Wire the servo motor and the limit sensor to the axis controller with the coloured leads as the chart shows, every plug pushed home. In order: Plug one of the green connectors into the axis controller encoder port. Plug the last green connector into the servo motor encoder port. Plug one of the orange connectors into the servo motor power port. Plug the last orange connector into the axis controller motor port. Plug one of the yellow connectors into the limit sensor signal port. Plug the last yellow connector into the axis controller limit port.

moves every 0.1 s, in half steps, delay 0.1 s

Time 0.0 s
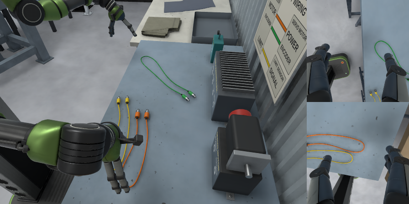C545 R471627318515599507506506400126t500425646i512574647m488574647e380563316 L450627514515599507593488464126t500575645i512426647m488426647e369569451

R498498499 L498498499
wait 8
R495500502t500501500i500499500m500499500 L497498494
R479508513t500509500i500491500m500491500 L495498472501502498500
R464516528500496496500t500512500i500488500m500488500 L491496447502504497500
R457520531498488483500t500511499i500489499m500489499 L490496432509516489500
R459516528494476469500t500510499i500490499m500490499 L487494429515530481500
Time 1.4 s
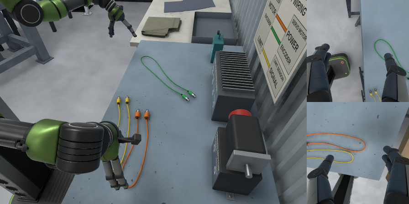C545 R468629320516599507507506400111t500435646i512563647m488563647e375566317 L450627510516598507592488463126t500575645i512426647m488426647e366570447

R465512522489466455500t500511500i500489500m500489500 L486494430525546473500
R470510517483458445500t500512500i500488500m500488500 L487496433533558466500
R473508515480454438500t500512500i500488499m500488499 L487498433539564463500
R476506514476452436500t500512495i500488494m500488494 L489498434544566463500
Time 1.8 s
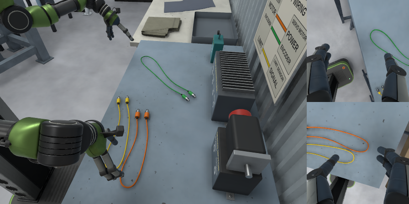C545 R464631323534594506522498402088t500447646i512552647m488552647e364569320 L449627501530595513581483444126t500575645i512426647m488426647e359572440

R477502512471452438500t500512490i500487489m500487489 L489500434546564464500
R479498513465452439500t500513485i500487486m500487486 L490500432548564467500
R479494513459452442500t500512489i500489490m500489490 L488502431551564471500
R478490515455452445500t500511494i500490495m500490495 L489502430554566473500
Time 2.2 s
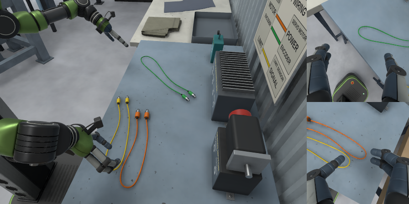C545 R461631326565576506543470415050t500465634i512532634m488532634e346572323 L448626489555580521549489413126t500575645i512426647m488426647e349572429

R476484514450452451500t500510497i500491498m500491498 L488502427555566476500
R475480516445452460500t500504498i500497499m500497499 L489502425556566481500
R477480517439452470500t500509496i500494497m500494497 L489500422556564486500
R479486518435450482500t500502499i500498499m500498499 L489498422559564489500
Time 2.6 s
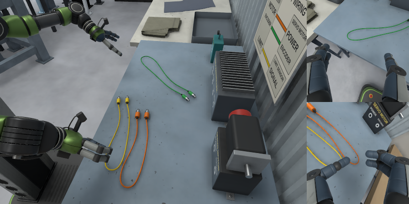C545 R458629328581559507551437441032t500475629i512524630m488524630e336572325 L447627478572566521515514402126t500575645i512426647m488426647e343571423

R479496518434450495500t500506498i500495499m500495499 L490498421559564497500
R480506516435450509500t500500501i500500501m500500501 L490496421559564501500
R482516515437450522500t500505499i500497500m500497500 L491492419560564508500
R483524514441450531500t500497502i500501501m500501501 L491490419557564514500
